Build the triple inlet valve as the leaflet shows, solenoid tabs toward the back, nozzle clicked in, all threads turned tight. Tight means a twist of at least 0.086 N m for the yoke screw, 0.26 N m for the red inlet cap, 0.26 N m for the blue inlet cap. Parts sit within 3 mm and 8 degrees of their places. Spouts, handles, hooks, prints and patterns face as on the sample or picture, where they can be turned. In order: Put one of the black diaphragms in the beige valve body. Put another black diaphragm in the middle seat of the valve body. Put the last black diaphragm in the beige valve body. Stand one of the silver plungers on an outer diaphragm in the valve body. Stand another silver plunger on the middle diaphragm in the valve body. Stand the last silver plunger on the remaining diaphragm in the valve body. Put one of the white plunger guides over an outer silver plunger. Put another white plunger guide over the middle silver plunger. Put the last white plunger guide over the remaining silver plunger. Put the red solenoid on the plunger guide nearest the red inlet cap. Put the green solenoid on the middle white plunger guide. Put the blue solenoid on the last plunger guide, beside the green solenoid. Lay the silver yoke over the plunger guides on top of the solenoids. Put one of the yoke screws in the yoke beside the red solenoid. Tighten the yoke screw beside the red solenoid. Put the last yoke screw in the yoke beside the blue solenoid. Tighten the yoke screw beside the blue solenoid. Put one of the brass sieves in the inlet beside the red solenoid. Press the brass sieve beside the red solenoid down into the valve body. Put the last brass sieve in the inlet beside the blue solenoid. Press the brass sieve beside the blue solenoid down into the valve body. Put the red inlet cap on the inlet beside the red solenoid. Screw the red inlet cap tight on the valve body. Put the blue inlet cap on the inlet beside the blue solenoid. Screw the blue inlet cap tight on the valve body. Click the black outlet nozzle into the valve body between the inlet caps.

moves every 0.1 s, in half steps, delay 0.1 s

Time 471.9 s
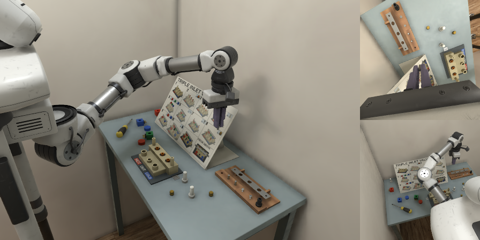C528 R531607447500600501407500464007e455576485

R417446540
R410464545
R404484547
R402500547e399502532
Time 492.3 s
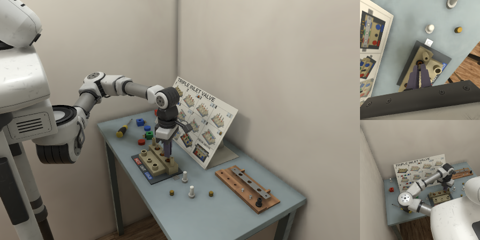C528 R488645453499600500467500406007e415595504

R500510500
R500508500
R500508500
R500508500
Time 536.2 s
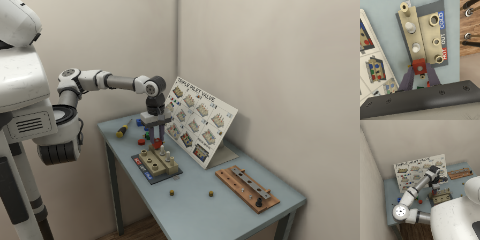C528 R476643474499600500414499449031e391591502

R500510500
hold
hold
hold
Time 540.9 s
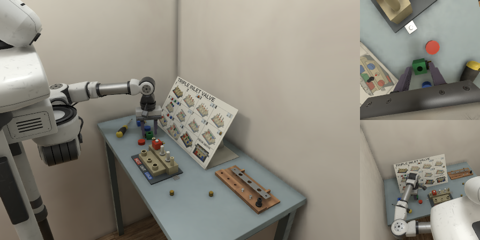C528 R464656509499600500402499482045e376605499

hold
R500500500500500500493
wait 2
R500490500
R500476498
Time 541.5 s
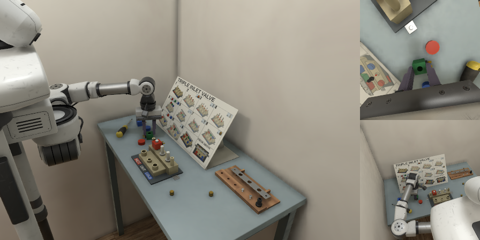C528 R464656509499600500402499482031e376605499

R501452496500492500500
R504434491500478500500
R508428479500454500500
R512432468500434500500
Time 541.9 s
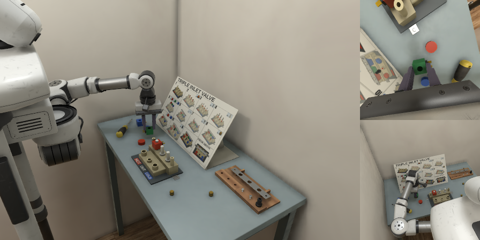C528 R465647508499600500403499474031e376600499

R515448462500422500500
R517462460498418500500
R515474462498416500500
R515480462500416500500
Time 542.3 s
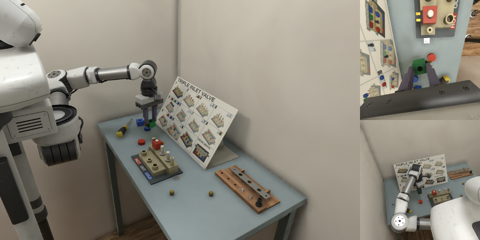C528 R468635501499600500430499429031e379590498

R515484462500416500500
R515486460498416500500
R515488462498416500500
R515490462500416500500e513476496
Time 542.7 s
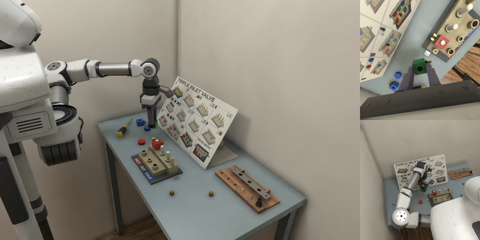C528 R471631493500600499484499401031e381581496

R515490462500416500500e514492503
R515492462498416498500e515502505
R513494462498416500500e518498503
R513494460500416500500e521500506
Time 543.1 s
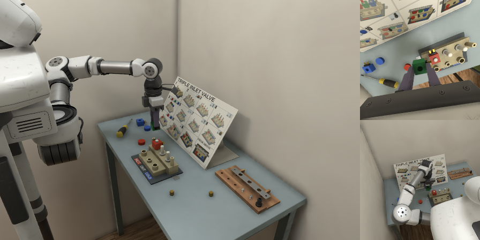C528 R474629485501600500544499410031e385577496

R515496462500416500500e523498506
R515496462500416500500e526508511
R515498462498416500500e526498505
R515500462498416500500e528500505
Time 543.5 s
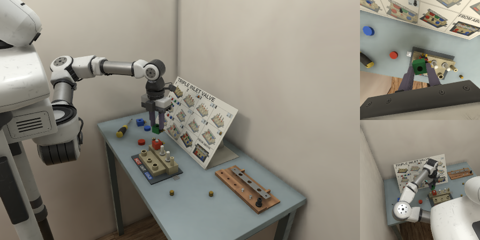C528 R477628477501600500588499452031e389577497

R515500462500418500500e528490501
R515502462500418500500e527502507
R512506466498424500500e526498503
R512512470498434500500e521488498
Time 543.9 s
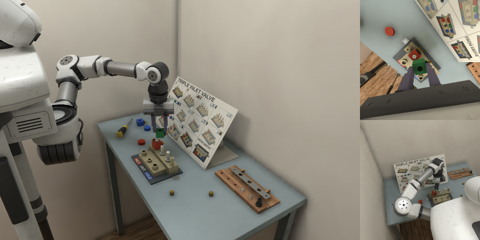C528 R481628469501600501599499511031e395577498

R508518477500448500500e518498501
R505524483500464500500e519520510
R503524492500480500500e512522510
R500518498e505514507
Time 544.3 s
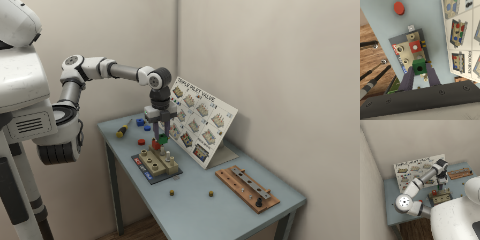C528 R483632463501600501588499548031e400577499

R500508500
hold
hold
R500500500
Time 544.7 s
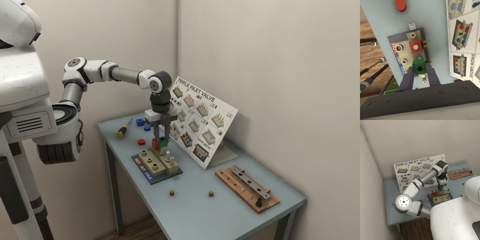C528 R483635463501600501586499551031e400579500

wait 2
R500502500
R500504500500498502500
R500506500
R500508502500500502500
R500510500
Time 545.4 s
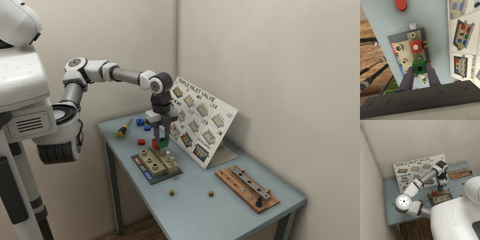C528 R483636463500600501586500551031e401579500

R500510500
R500512500
R500512500
R500512500
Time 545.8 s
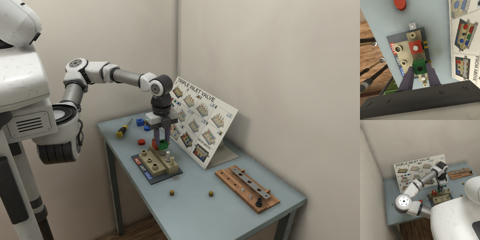C528 R483638463499600501586500551031e401580500

R500510500
R500510500
R500512500
R500512500
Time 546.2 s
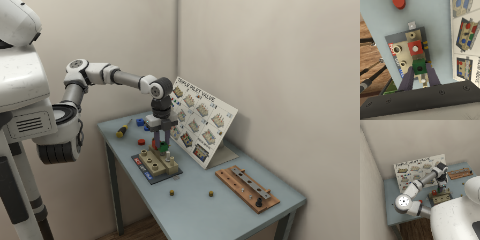C528 R483640463499600501586500551031e401581501

R500512500
R500510500
R500510500
R500512500
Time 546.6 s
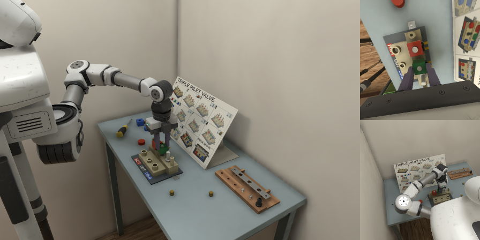C528 R483643463499600501586500551031e401582501

R500510500
hold
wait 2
R500502500500500500514
hold
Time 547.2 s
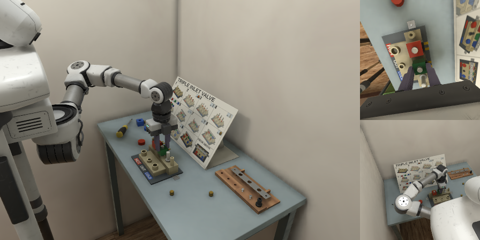C528 R483644463499600501586500551031e402582501

hold
hold
hold
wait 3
R500488502
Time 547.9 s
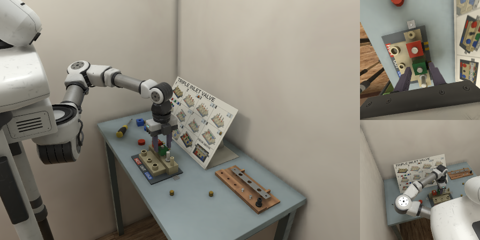C528 R483645463499600501586500551045e402583501

R497476506
R490468523
R480466545500502500500
R469472572500504500500
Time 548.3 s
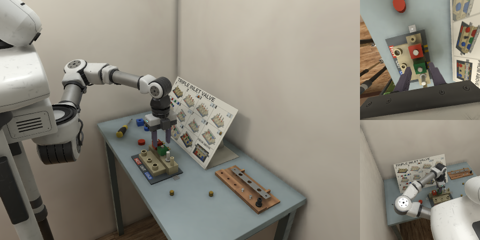C528 R481639466500600501586500551045e399581501

R463480591498506500500e434522494
R458488598500506502500e434528494
R457494600500506502500
R457498602500506500500
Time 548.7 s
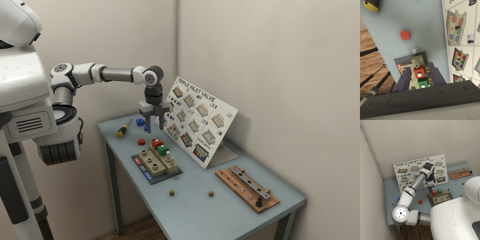C528 R473636485499600500588501547045e386585499

R457500602500506500500
R457502600502506500500
R457504600502506500500
R457506602500506500500
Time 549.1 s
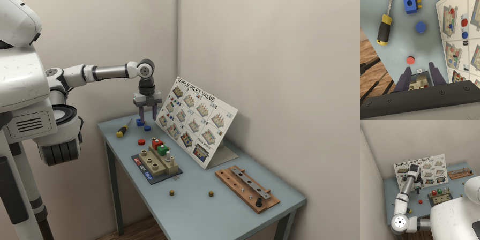C528 R464636507499600500590501543045e376589497

R457508602500506500500
R458516598502506500500
R460522594502506500500e495526503
R466534585502506500500
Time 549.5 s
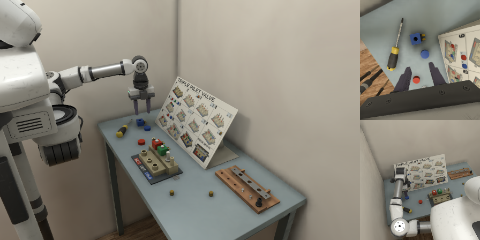C528 R454638528499600499592501539045e372592496

R471544568
R482548543502502500500
R492548521
R499536508
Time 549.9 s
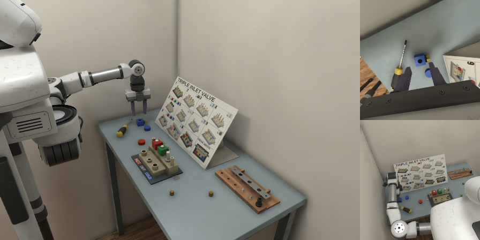C528 R449647540499600500593501537045e371598497

R500522502500500500500
R500510500
hold
hold
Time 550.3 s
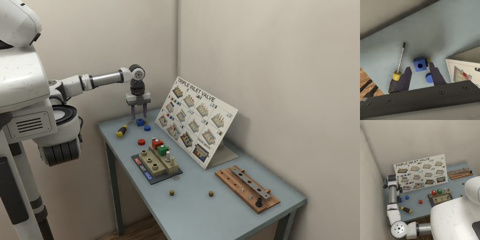C528 R449652541499600500593501537045e371601497

hold
R500510498
R500520498500502500500
R500522500
R500516500
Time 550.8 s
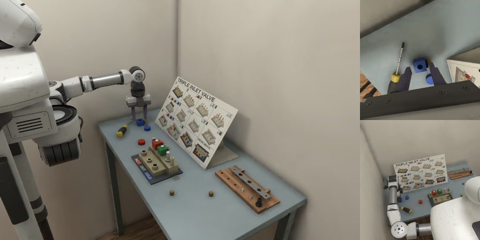C528 R449654541499600499593501536045e371602497

hold
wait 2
R500500500500500500482
hold
hold
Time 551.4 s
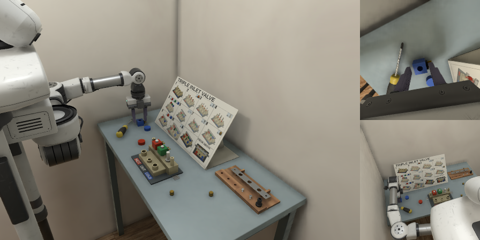C528 R449656541499600500593501536045e371603497

hold
hold
R500500500500500500493
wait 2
R502490500
R503480496
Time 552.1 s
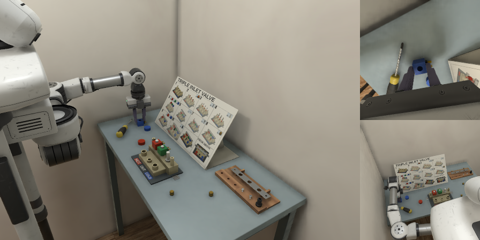C528 R449656541499600500593501536031e371603497

R510470477
R518466455502498500500
R531464432500496500500
R537464417500494500500
